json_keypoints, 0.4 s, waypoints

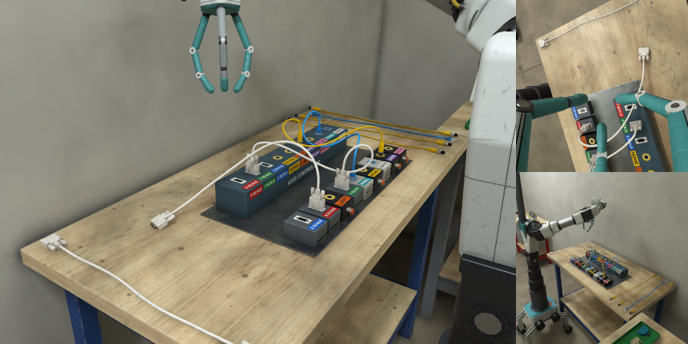R 559 -95 307, -21 23 -95, 62 -72 -31, 45, tips 0 -30 199, 25 14 199, -25 14 200. Base. Camera -22 609 532, 53 -74 -41, -82 -58 0
{"arm": {"points": [583.9, -122.8, 421.2, 538.6, -72.0, 317.1, 579.3, -118.8, 296.9], "thumb": [0.0, -29.8, 199.5], "index": [24.9, 14.2, 199.1], "middle": [-24.9, 14.1, 199.5]}, "base": [0.0, 0.0, 0.000]}

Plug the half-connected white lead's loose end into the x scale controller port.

{"arm": {"points": [633.7, -120.1, 310.2, 615.7, -36.0, 220.2, 628.4, -93.4, 188.7], "thumb": [0.0, -29.5, 199.6], "index": [25.8, 14.6, 199.3], "middle": [-26.1, 14.7, 199.7]}, "base": [0.1, -0.1, 0.000]}
